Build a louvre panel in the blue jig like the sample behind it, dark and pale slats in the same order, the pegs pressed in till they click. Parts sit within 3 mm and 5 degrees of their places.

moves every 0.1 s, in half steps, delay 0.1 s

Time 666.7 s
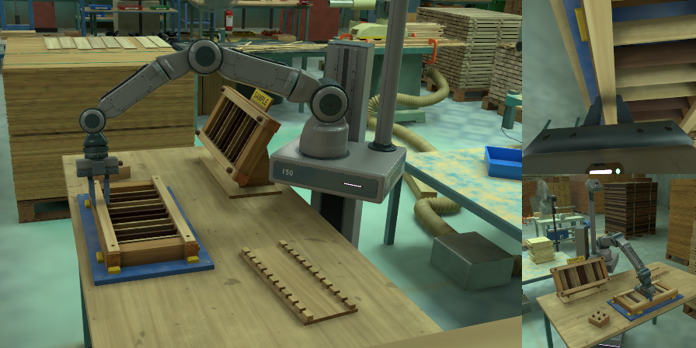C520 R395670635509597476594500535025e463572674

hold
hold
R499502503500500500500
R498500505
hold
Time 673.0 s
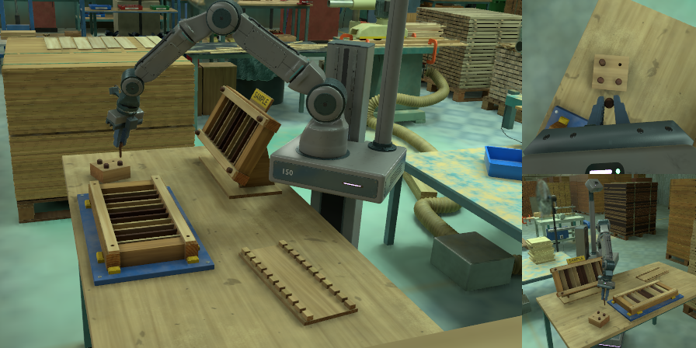C520 R391652717473594522564500577016e476546699

R554494400
R554494400
R554494400
R556494400
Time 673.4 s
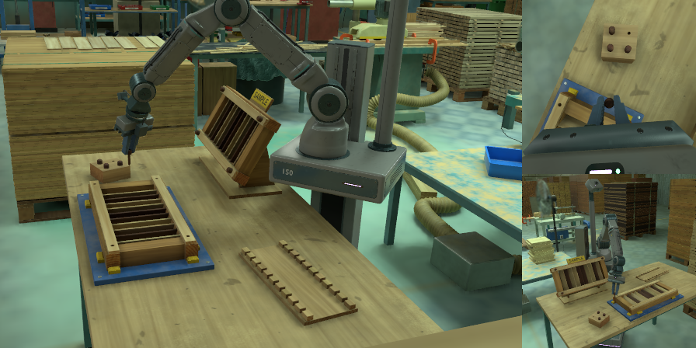C520 R403651695473594522564500577016e482537684

R556496400
R554496400e532478442
R554494400e533482444
R554494400e535484443
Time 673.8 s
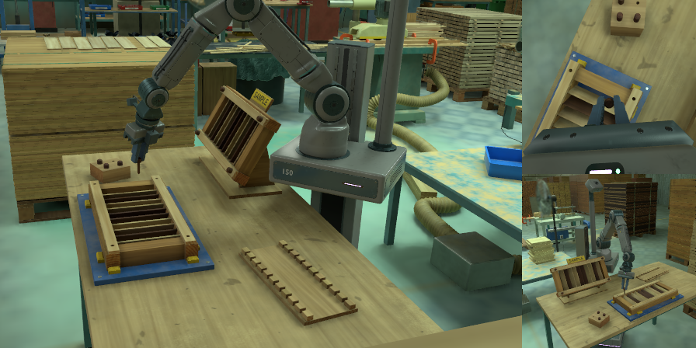C520 R415650674473594522564501577016e489532670

R554494400502500499500e535486443
R554496400
R554496400
R554494400
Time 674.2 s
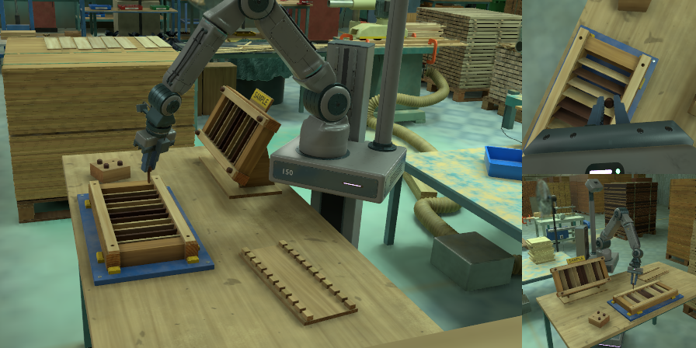C520 R426649653473594522564500577016e496529658

R556494400500498500500
R556494400
R554496400
R554496400e528504462
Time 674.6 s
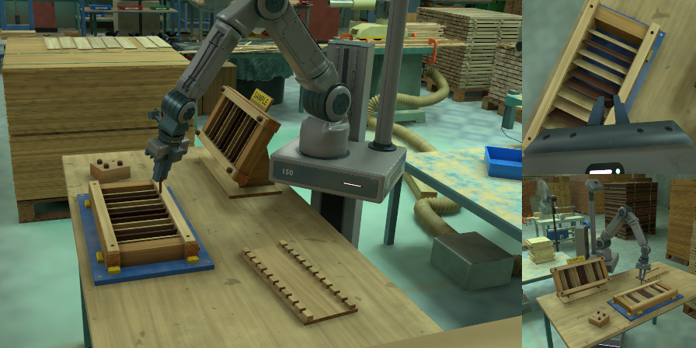C520 R438648632473594522564500577016e504528647

R554496400
R554494400
R553494399
R554496400
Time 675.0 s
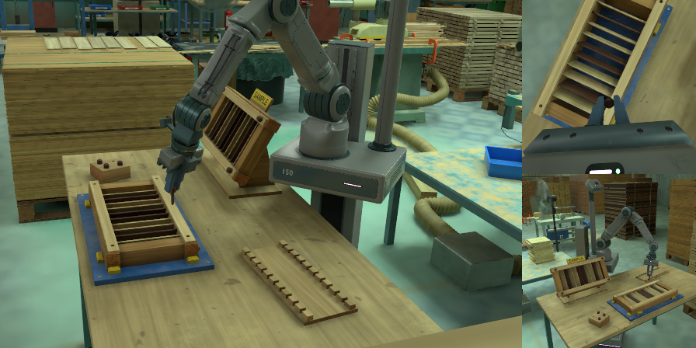C520 R449647611473594522564500577016e510529639

R549504409
R544518421
R532532442
R516542468
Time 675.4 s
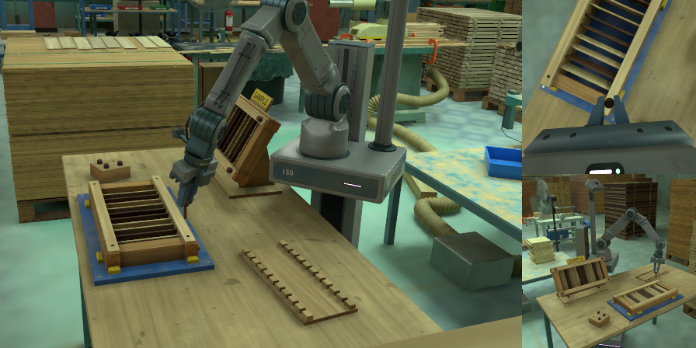C520 R460649592473594522564500577016e515533629

R505536488e489520483
R501518497
hold
hold
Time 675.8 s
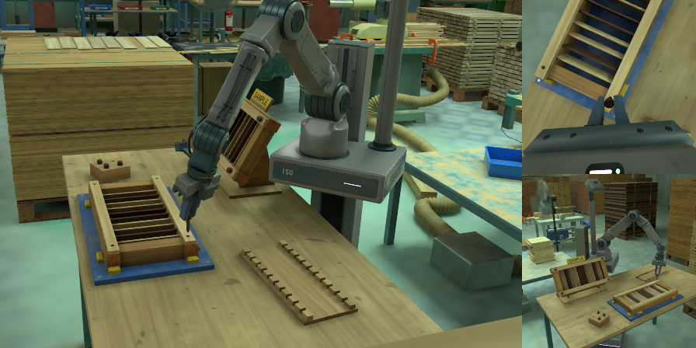C520 R461655590473594522564500577016e514537625

hold
R501506502
R501514502
R500518500
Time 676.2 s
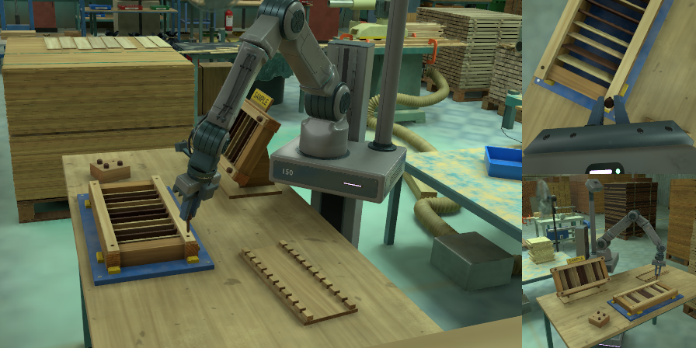C520 R461656590474594522564500577016e514537625

R500516500
R500514500
R500514500
R499516498
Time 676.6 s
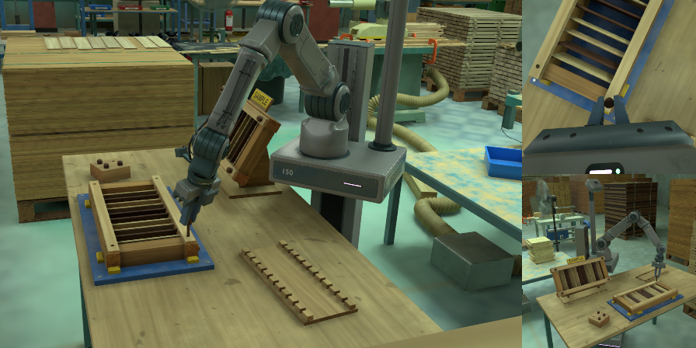C520 R461659590473594522564500577016e514539623

R500516500
R502512499
hold
hold
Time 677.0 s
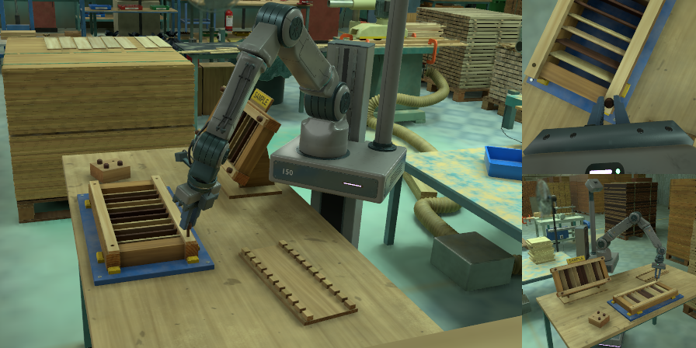C520 R461662590473594522564500577016e513541622

R500502500
R500504500
R500512500
R500522500
R500530500
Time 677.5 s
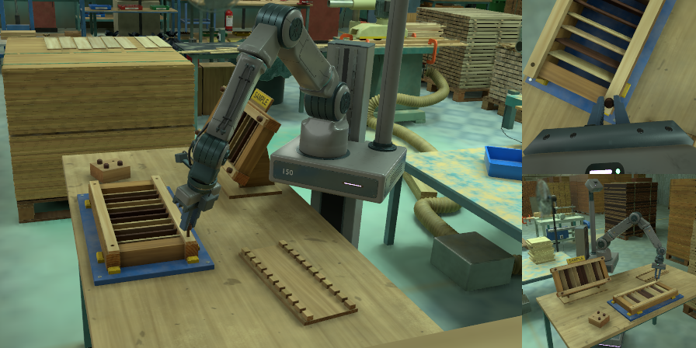C520 R461663590473594522564500577016e513541621

R500532500
R501536502
R501534502497500499500
R501524502
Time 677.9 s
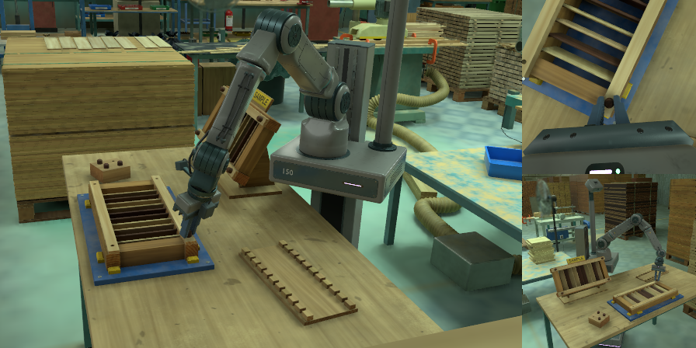C520 R461667590473594522563500577017e512545619

hold
hold
R500510500
R500500500500500500500
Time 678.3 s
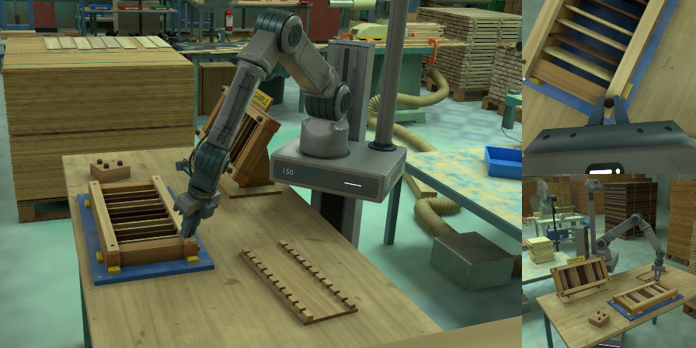C520 R461667590473594521564501577016e512545619

R500498500
hold
hold
R500498500500500500518
hold
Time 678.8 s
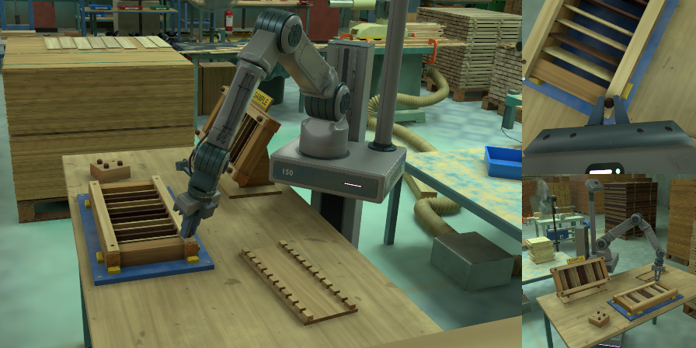C520 R461667590473594521563501577016e513544619

R500498500
hold
R500490500
R500472500
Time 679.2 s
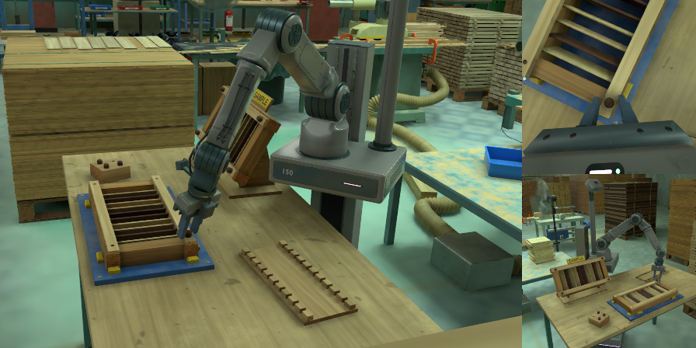C520 R461667590473594521563501577034e513544619

R496452506
R491440518e500460540
R481446538499500498500e490460549
R466468563496500495500
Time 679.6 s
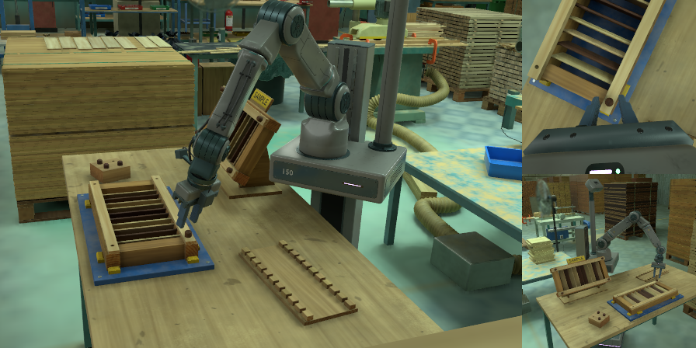C520 R460658591473594521563501577034e514538624

R455488582495500494500
R452498592497500495500
R451500597497500495500
R451502597496502495500
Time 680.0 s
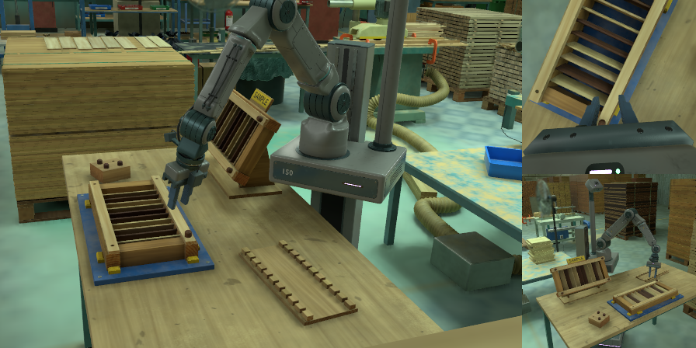C520 R452654607476595518563501577034e508532635

R449502596495502494500
R449504596495500494500
R451502595496500495500
R451502595496500495500
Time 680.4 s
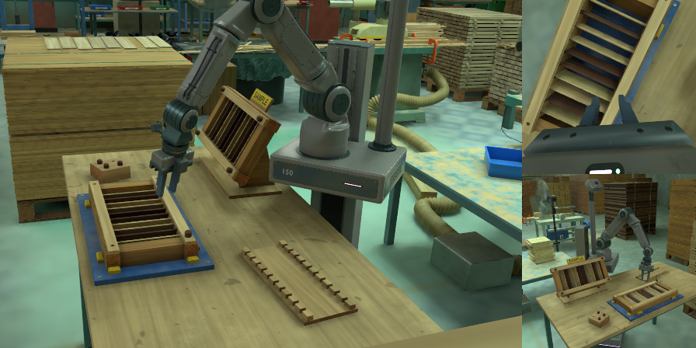C520 R441655627480597515564501577034e500530648

R451502595497500495500e459504571
R451504595497500493500
R451504595495500494500
R451502595496502495500
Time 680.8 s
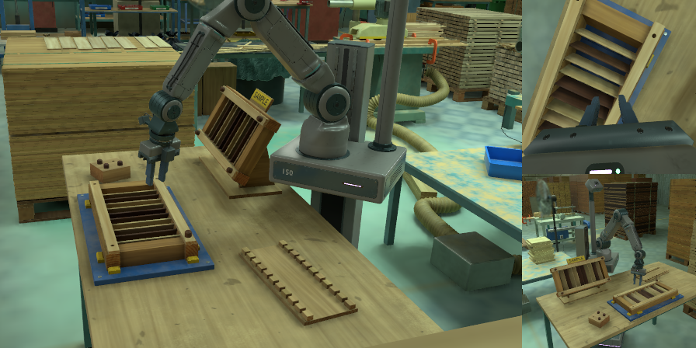C520 R430655648484598513564500577034e492531662

R451502595496502495500
R449502596496500495500
R449502596496500495500
R451502595496500495500
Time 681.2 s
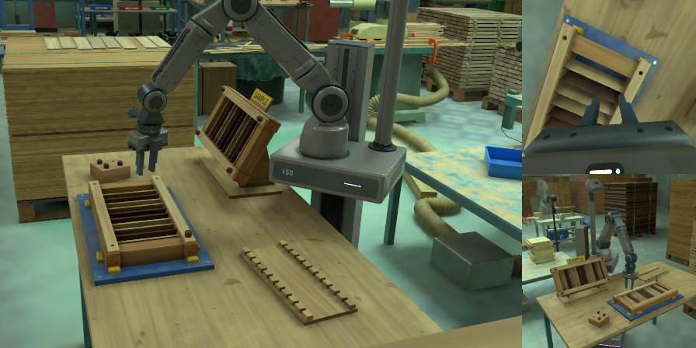C520 R420656668488599510564501577034e485534677

R450502593496500495500
R449502596496500495500e473536573
R451502595496500495500e475540572
R451504597496500495500
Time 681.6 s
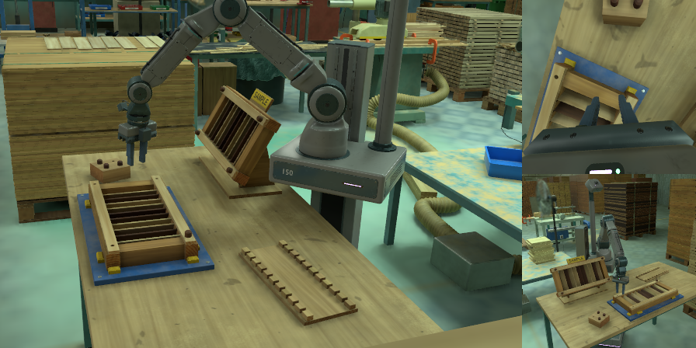C520 R409656688491599506564501577034e480540692

R451504595496500495500
R450502593495500494500
R449502596496500495500
R449502596496500495500
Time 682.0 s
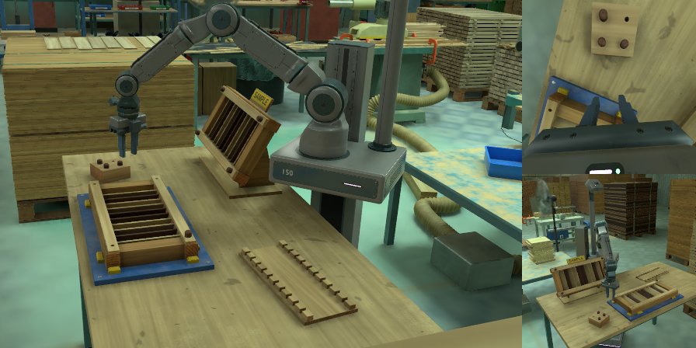C520 R398656708496600503564500577034e475551705

R453512587497502495500
R462526574498502496500
R473538551499500498500
R484542528
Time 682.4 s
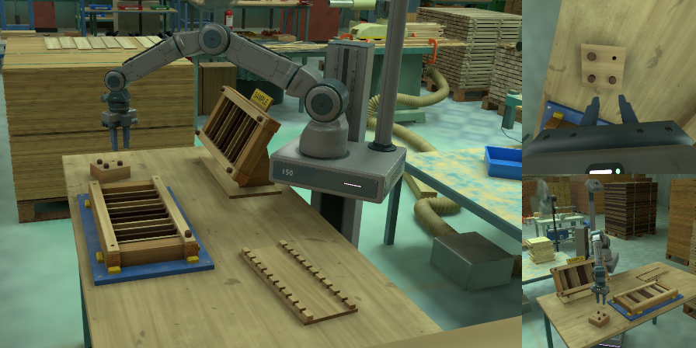C520 R389659727500600500565500576034e469566714

R494534510
R499518503
hold
R500498500
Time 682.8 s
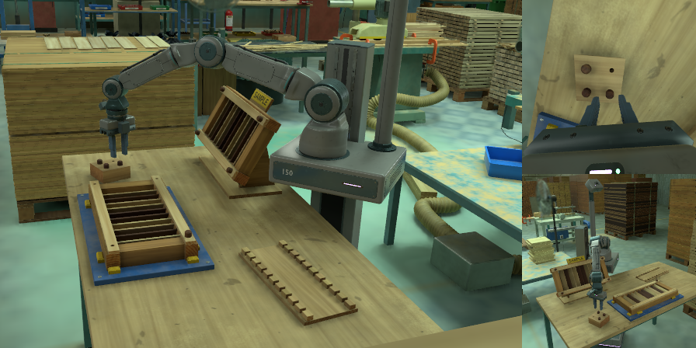C520 R387666730500600500565500576034e467574715

hold
hold
R500516500
R500532500
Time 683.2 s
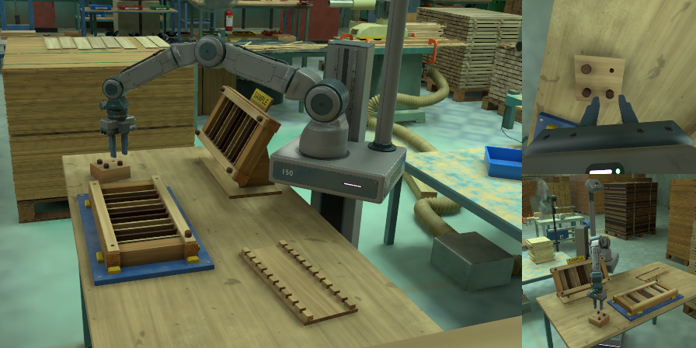C520 R387666730500600500565500576034e467574715

R501540502
R501536502
R500522500
hold
